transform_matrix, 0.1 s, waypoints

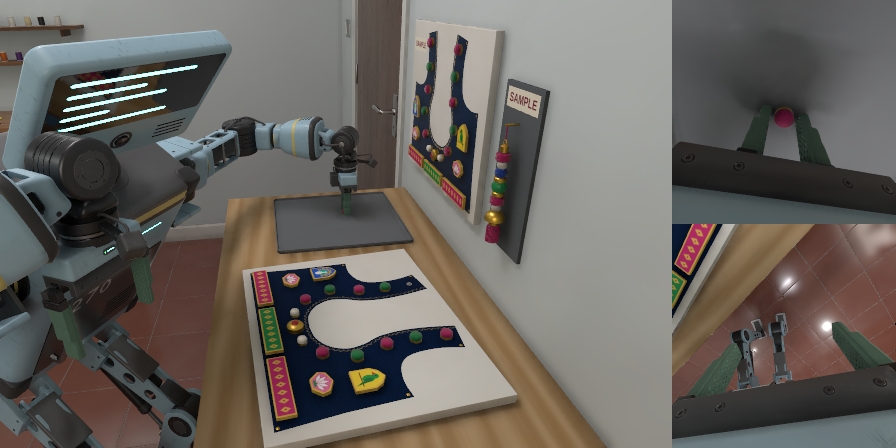R 357 -213 219, 0 0 -100, 0 -100 0, 110. L 365 648 19, 0 0 -100, 50 -87 0, 32. Base. Camera 811 -576 590, -33 84 -43, 93 36 -1
right matrix: 1.000 0.000 0.000 0.357 0.000 -1.000 -0.001 -0.213 0.000 0.001 -1.000 0.219; gripper: 0.110
left matrix: 0.867 0.499 0.002 0.365 0.499 -0.867 -0.002 0.648 0.001 0.003 -1.000 0.019; gripper: 0.032
base: 0.000 0.000 0.000

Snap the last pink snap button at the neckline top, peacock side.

right matrix: 1.000 0.000 0.000 0.357 0.000 -1.000 0.000 -0.212 0.000 0.000 -1.000 0.219
left matrix: 0.863 0.505 0.003 0.365 0.505 -0.863 -0.003 0.648 0.001 0.004 -1.000 0.018; gripper: 0.000
